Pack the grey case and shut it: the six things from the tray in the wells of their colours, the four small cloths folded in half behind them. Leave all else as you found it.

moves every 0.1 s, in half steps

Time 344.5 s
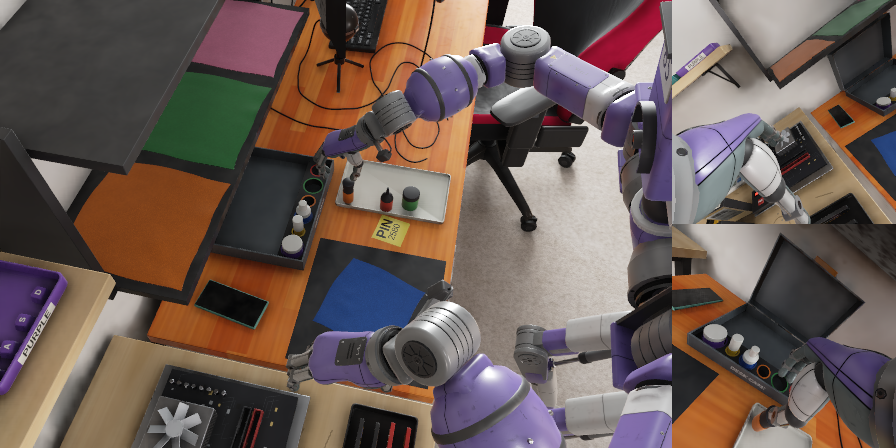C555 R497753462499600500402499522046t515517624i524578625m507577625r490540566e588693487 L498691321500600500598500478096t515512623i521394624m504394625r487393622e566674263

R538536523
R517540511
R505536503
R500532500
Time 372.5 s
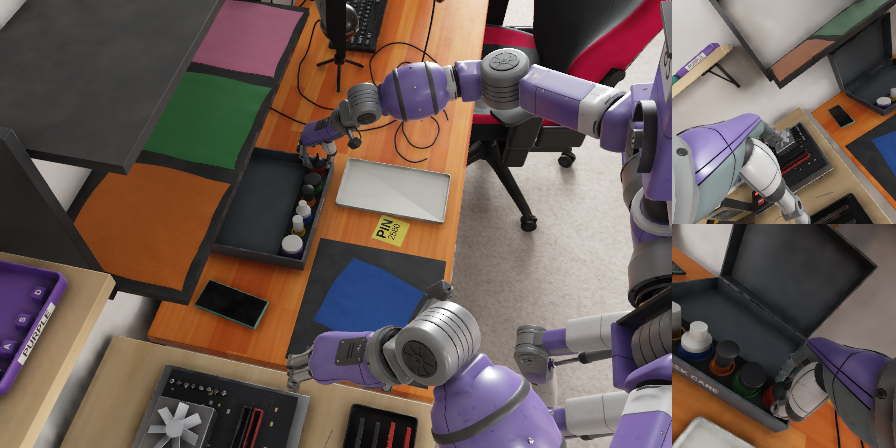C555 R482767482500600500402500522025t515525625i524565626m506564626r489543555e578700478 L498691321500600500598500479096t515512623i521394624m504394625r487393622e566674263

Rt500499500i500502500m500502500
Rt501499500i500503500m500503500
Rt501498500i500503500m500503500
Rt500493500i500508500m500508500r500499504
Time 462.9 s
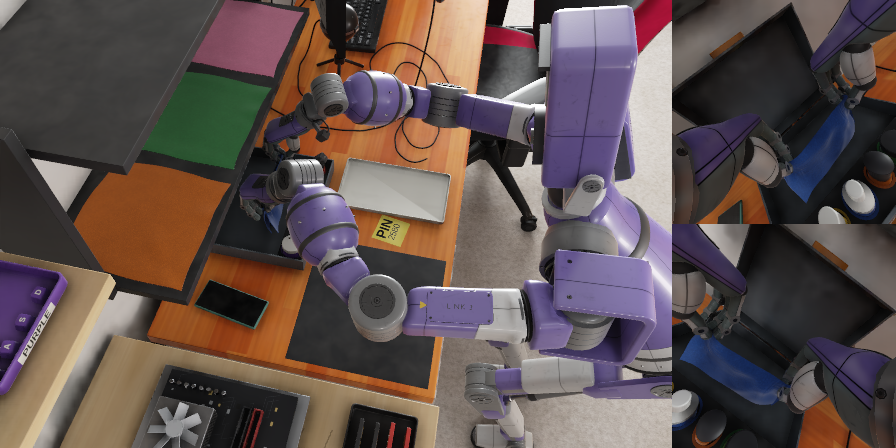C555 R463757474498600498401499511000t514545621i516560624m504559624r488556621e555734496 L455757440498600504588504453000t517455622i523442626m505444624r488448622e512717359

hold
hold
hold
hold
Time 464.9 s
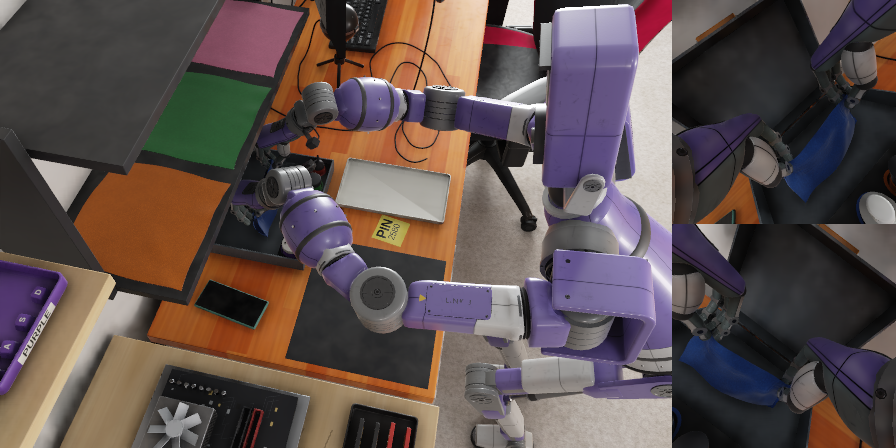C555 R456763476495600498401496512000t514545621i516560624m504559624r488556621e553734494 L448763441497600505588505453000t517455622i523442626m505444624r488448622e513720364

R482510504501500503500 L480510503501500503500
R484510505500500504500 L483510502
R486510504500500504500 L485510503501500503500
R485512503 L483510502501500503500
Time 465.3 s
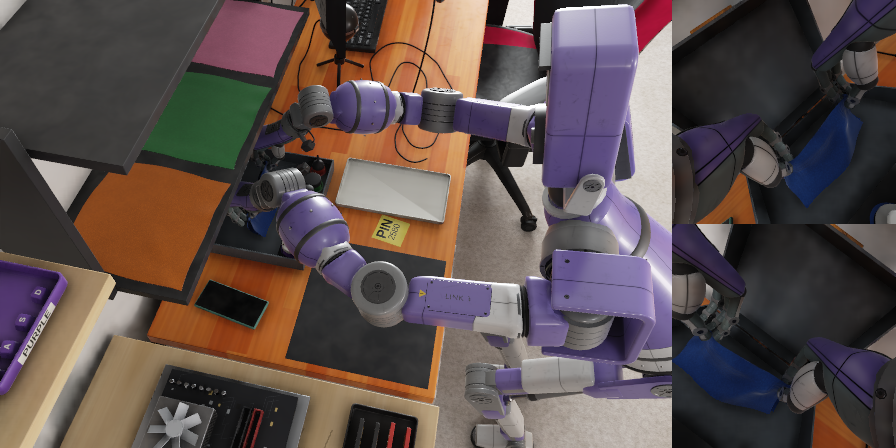C555 R453766477493600498401493512000t514545621i516560624m504559624r488556621e552735492 L445766442495600505588507453000t517455622i523442626m505444624r488448622e514720367

R484512505501500503500 L483512502503500504500
R485510506 L485512503
R492506502501500503500 L490506501501498503500
Re500496504
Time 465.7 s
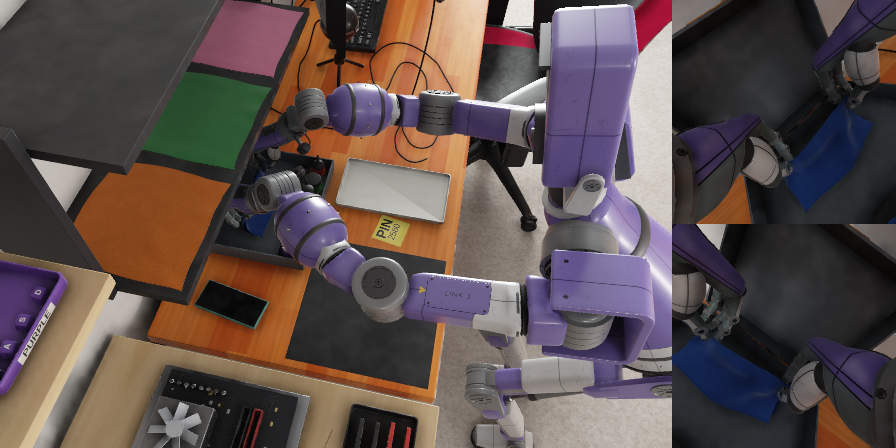C555 R450767477492600498401492511000t514545621i516560624m504559624r488556621e551735490 L442767443494600506588508454000t517455622i523442626m505444624r488448622e514721370

hold
R499500502 L500500500
hold
hold
hold
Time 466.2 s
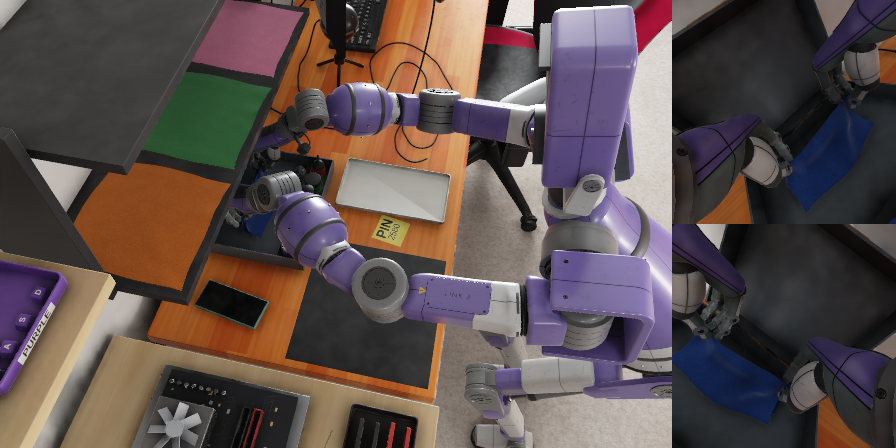C555 R450768477491600498401491511000t514545621i516560624m504559624r488556621e551734491 L442767443493600506588509454000t517455622i523442626m505444624r488448622e514721370

R496504503 L496506500
R492510502501500503500 L493510501501502503500
R490512501 L490512501
R490514501501500503500e501498498 L490512501501500503500
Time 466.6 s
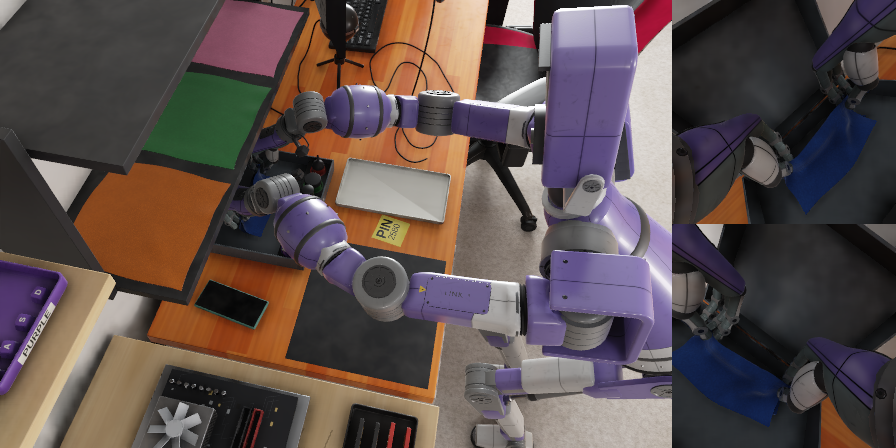C555 R448770477490599499401490511000t514545621i516560624m504559624r488556621e550734490 L440769443492599507588510454000t517455622i523442626m505444624r488448622e515722371

R489512503500500504500e499494502 L490512501503500504500
R491512504e500496500 L490512501
R494512503501500503500e498500499 L490512501501500503500
R495510502 L493512501
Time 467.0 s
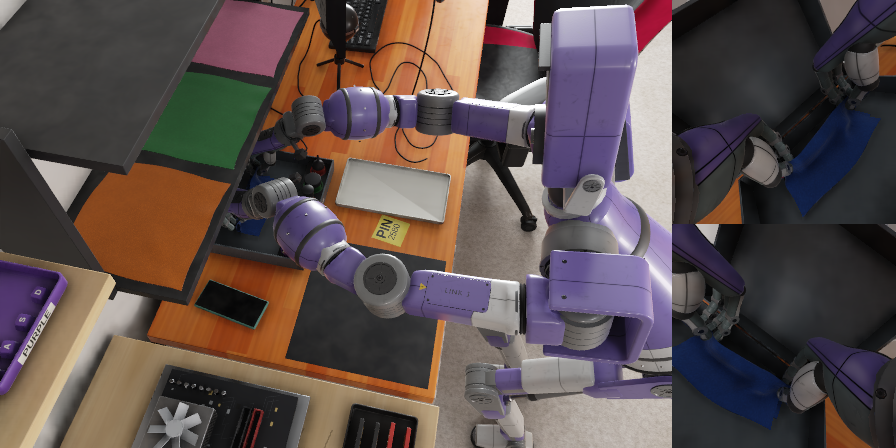C555 R446772478488599499401488511000t514545621i516560624m504559624r488556621e550734490 L438772443490599508588512454000t517455622i523442626m505444624r488448622e515723373

R495510502 L496512500
R495512502501500503500 L496510500502500501500
R495512502 L496510500
R496510503 L496510500501500503500
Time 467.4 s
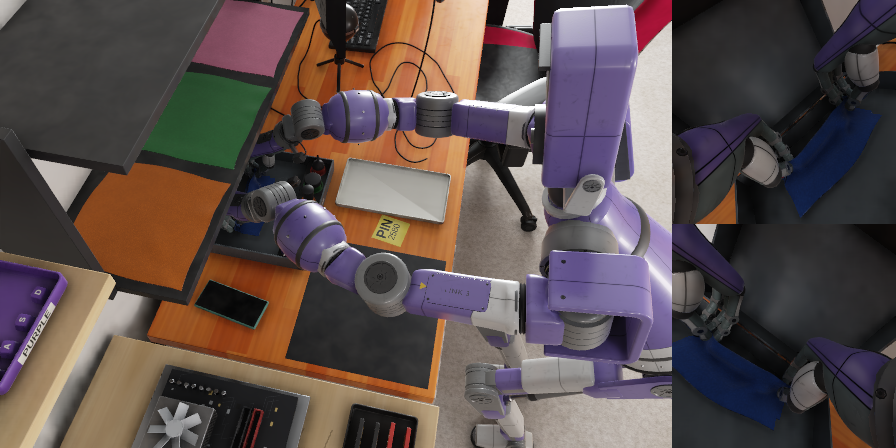C555 R445774478486599499402486511000t514545621i516560624m504559624r488556621e549734489 L437774444490599509588513454000t517455622i523442626m505444624r488448622e516725374

R499506502 L497506501t503470483
hold
hold
L498500499i496525489r500501500
hold
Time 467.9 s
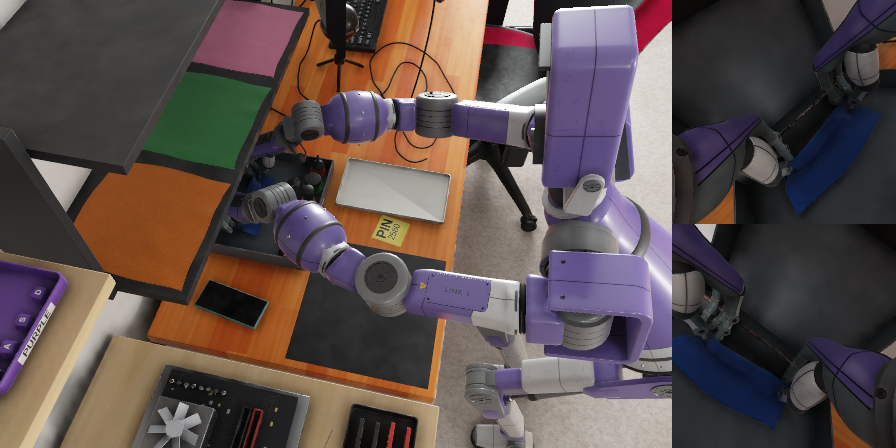C555 R445775478486599499402486511000t514545621i516560624m504559624r488556621e549735489 L437775444489599509588514454000t517455622i523441626m505444624r488449622e516725375

Lm500510495
R499500502
Rt505527485
Rt504517491i504485494m501496498r500503501 Lt502481490i498517493m501504498r500495500
Rt502496500i504498499m500504500r500509501 Lt500503499i499502497m501493500r500489500
Rt500481503i503508501m500510501r500512500 Lt499519502i500491499m501487501r500485500
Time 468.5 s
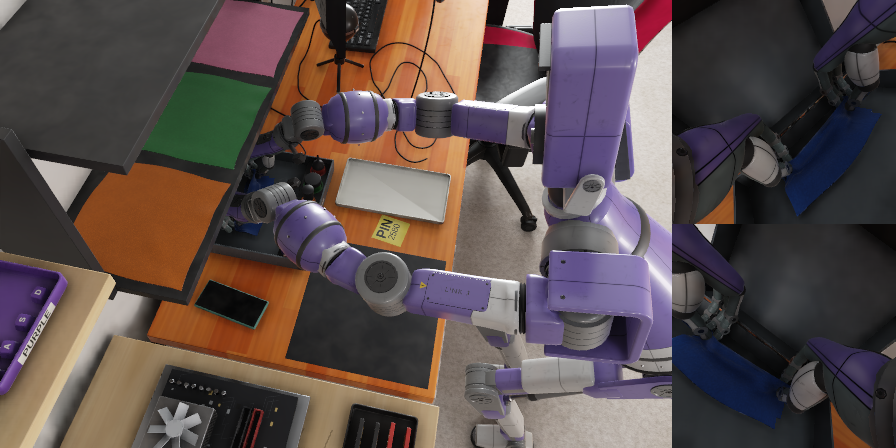C555 R445775478486599499402486511000t516544621i520559624m504560624r487559622e549735489 L437775444489599509588514454000t517455622i521441626m504444624r488445622e516725375

Rt499478503i501511501m500510501r500511500 Lt498522502i500489499m500486501r500490499
Rt499481503i501511501m500510502 Lt498520503i500489501m500486502r500493500
Rt500492501i501505500m500509502r500503500 Lt499508501i500495500m500488501r500492500
Rt500499500i500501500 Li500499500m500490501r500493500
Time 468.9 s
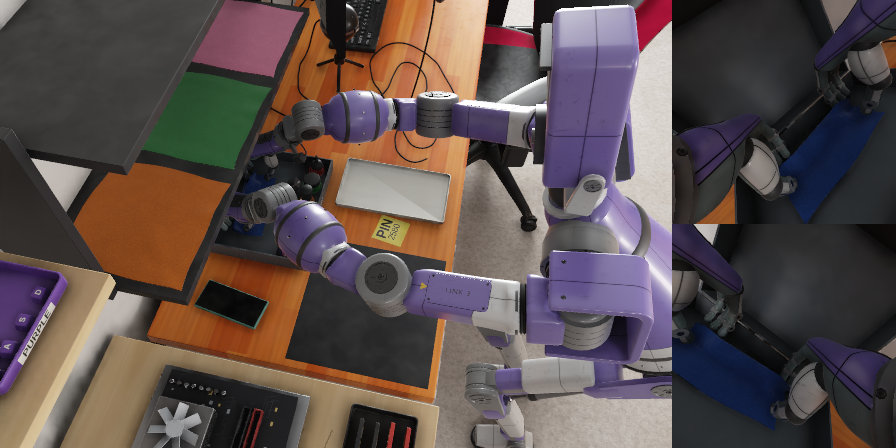C555 R445775479486599499402486511031t515523624i521570625m504568625r487570622e550735489 L437775443489599509588514454029t515476624i521430625m504433624r488434621e516725374

Rm500506501 Lt500501500i500501500m500491501r500495500
Rt500501500i500499500 L499502502m500492502
Lr500498501
Lm499495502r500498501
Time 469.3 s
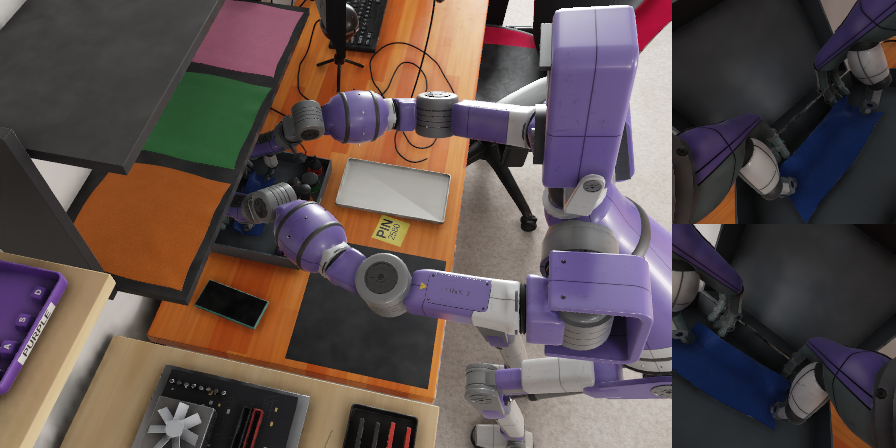C555 R445775479486599499402486511031t515524624i521569625m504572626r487570622e549735489 L437775443489599509588514454031t515475624i521431625m504428625r488429621e516725374

Lt501502501r500500501
R501502498m500501500 Lm499497501r500501500
Lm500499500
Rt500501500r500498500 L502502501r500501499
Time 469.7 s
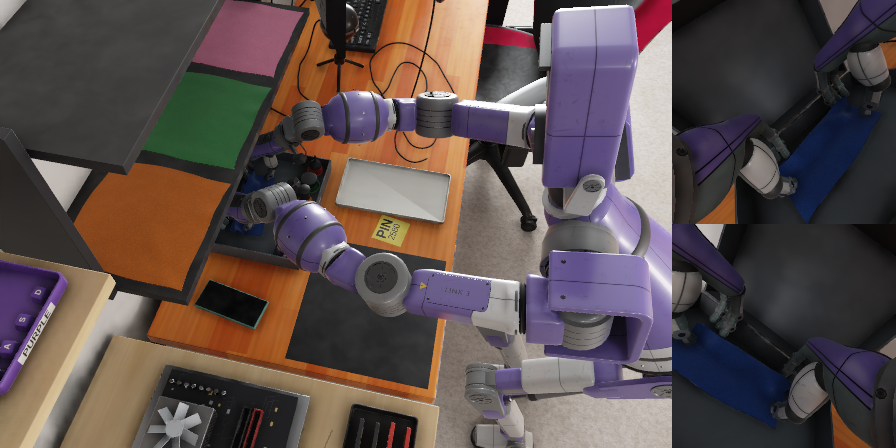C555 R445775478486599499402486511032t515524624i521569625m504573626r487570622e550735489 L437775444489599509588514454031t515475625i521431625m504427626r488429622e516725374

R500500500t500506499i500498499m500498499r500496500 Lm500501500
Rt501510498i500495499m500496499 Lm500502500
Lt500502500m500504499
Rt500504499r500498500
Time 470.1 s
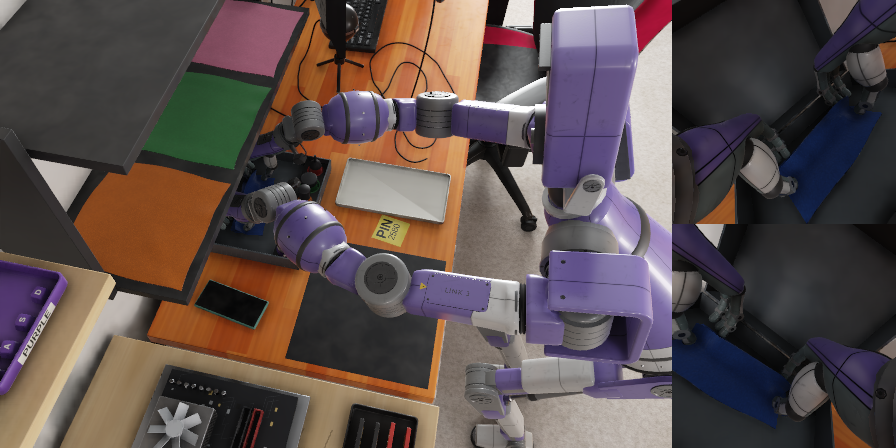C555 R445775478486599499402486511020t516532623i521565624m504570625r487566622e550735489 L437775444489599509588514454031t515475625i521431625m504428626r488430621e516725374

Rt499492501i500504501r500504500 L503502499
Rt499491502m500500501
Lt500502500
hold
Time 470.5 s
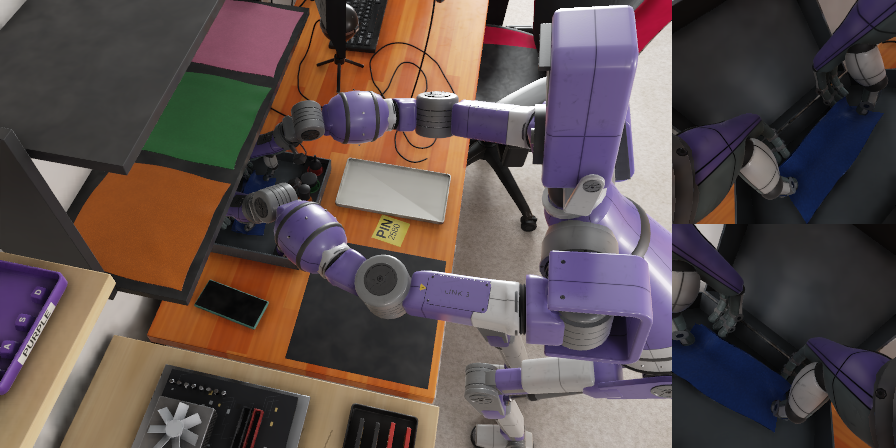C555 R445775478486599499402486511029t515525624i521569625m504569626r487570622e550735489 L438775443489599509588514454030t515476624i521431625m504430625r488430621e516725374

hold
hold
R500492500 L498492499
R500484500 L498484499
R500480500 L499478502
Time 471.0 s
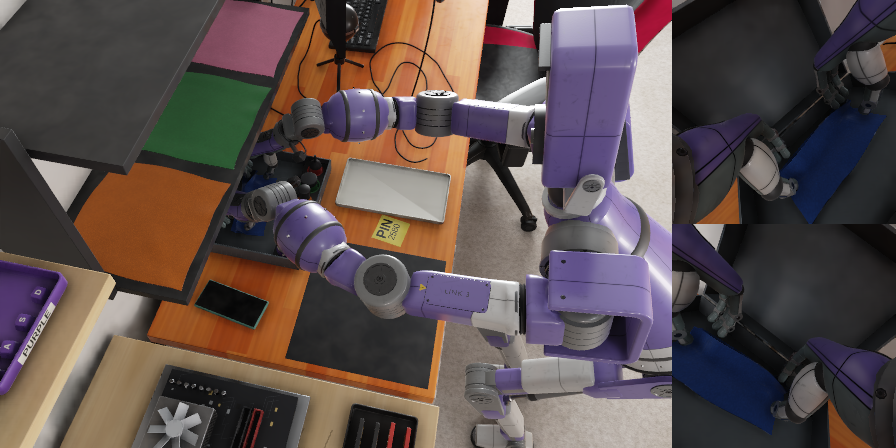C555 R445773478486599499402486511030t515524624i521569625m504569626r487570622e549734489 L437773443489599509588514454032t515477624i521431625m504430625r488430621e516724373

R501480498 L501478503t500499500
R500480500 L502480501
R502480501 L501480498
R507478499 L505478498
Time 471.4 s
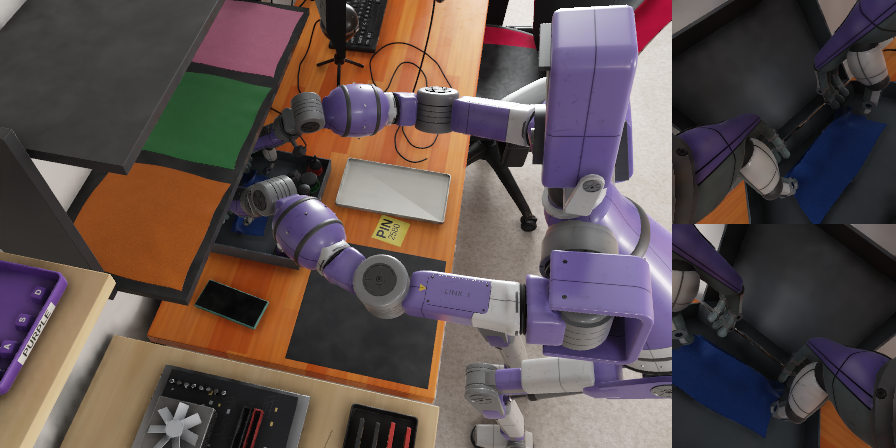C555 R446768478486599499402486511030t515524624i521569625m504569626r487570622e549732490 L438768443489599509588514454031t515476624i521431625m504430625r488430621e515723372

R514478496 L512478500
R516478495 L515478497
R515478497 L516478495e492488477
R515476497 L516478495e492482477
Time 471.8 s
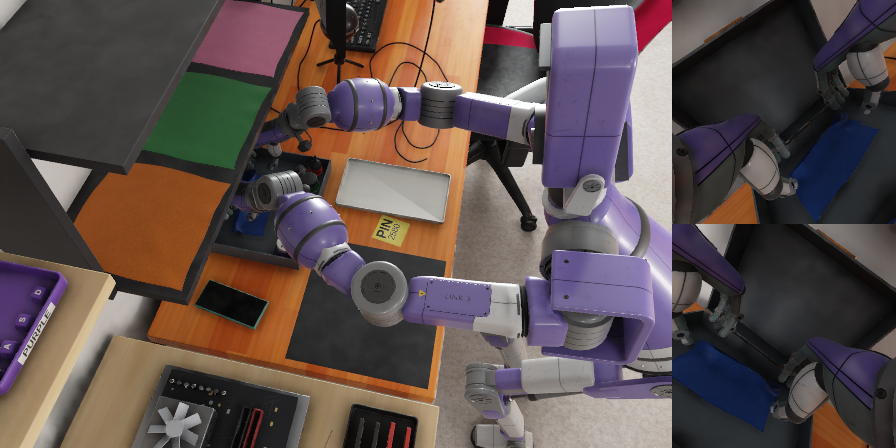C555 R449763478486599499402486511030t515524624i521569625m504569626r487570622e551731493 L441763443489599509588514454031t515476624i521431625m504430625r488430621e514721368

R515478497 L515478497e494486481
R508488498 L508486498e498496492
L503496499
hold
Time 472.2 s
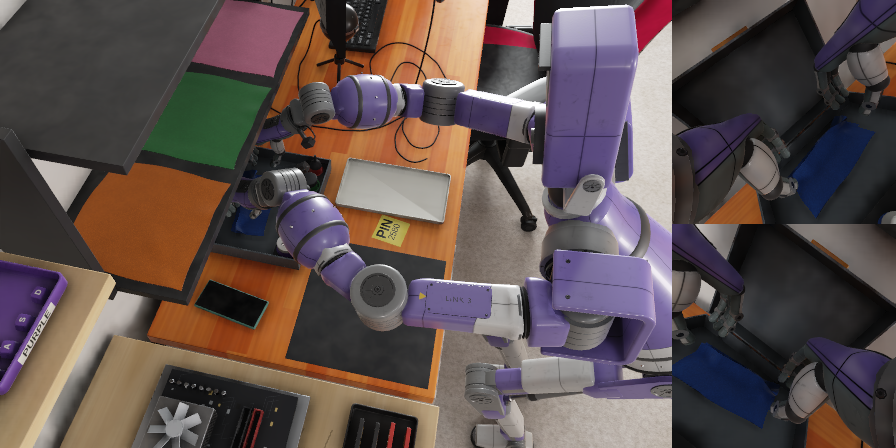C555 R450761477486599499402486511030t515524624i521569625m504569626r487570622e552731495 L443761442489599509588514454031t515476624i521431625m504430625r488430621e513719365

R500500500
R500502500t500498500i500502500m500502500r500502500 L500502500t500503500i500497500m500497500r500497500
R496512498500496500500t500497500i500503500m500503500r500503500 L503512504499498497500
R494526494499494497500 L504524505497496496500m500498500
R494532494500492496500 L506532506497494496500
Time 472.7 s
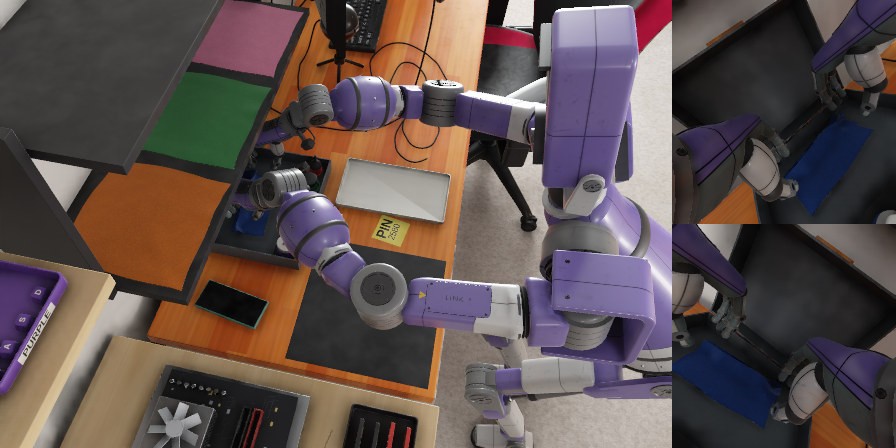C555 R450763477487599499401487509034t515523624i521571625m504571626r487572622e552731494 L443763443490599508588513455035t515478624i521428625m504428625r488427621e514720366

R494530494500490496500 L505532503497494496500
R494530494500490496500 L505530503497496496500
R494528494500492496500 L506528506497496496500
R496524495 L504524505
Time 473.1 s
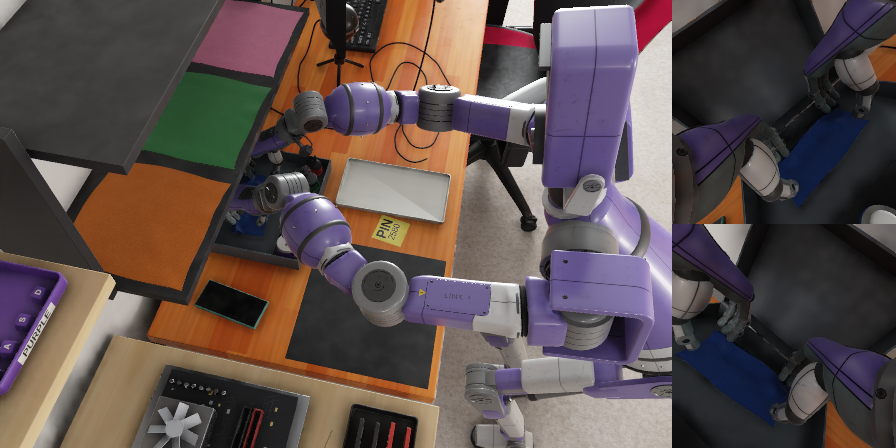C555 R449770475491600498400491502035t515522624i521572625m504572626r487573622e550732491 L445770444493600506590509458036t515479624i521428625m504428625r488427621e515723369

R498516499500498500500 L502516501
R500514500 L501514498
R500514500 L501514498
R500514500 L500516500
